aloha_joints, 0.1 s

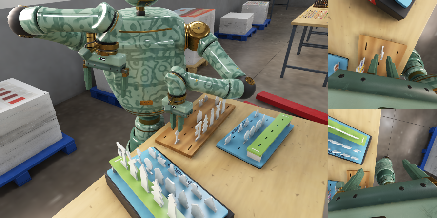R joints 124 24 -96 101 -112 122 -130, 438 -106 312, 2 -16 -99, -28 -95 15, 110. L joints 60 35 -65 127 120 -139 96, 359 128 96, 0 0 -100, -62 -79 0, 22. Torso joints 320. Base. Camera 1098 66 627, -86 1 -52, 3 100 -3
[1.054, 0.608, -1.133, 2.215, 2.086, -2.427, 1.683, 0.20, 2.161, 0.426, -1.683, 1.771, -1.951, 2.134, -2.277, 1.00, 0.320, 0.000, 0.000, 0.000]

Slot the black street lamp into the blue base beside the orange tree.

[0.962, 0.602, -1.113, 2.191, 1.980, -2.409, 1.615, 0.20, 2.161, 0.425, -1.683, 1.770, -1.950, 2.134, -2.277, 1.00, 0.320, 0.000, 0.000, 0.000]
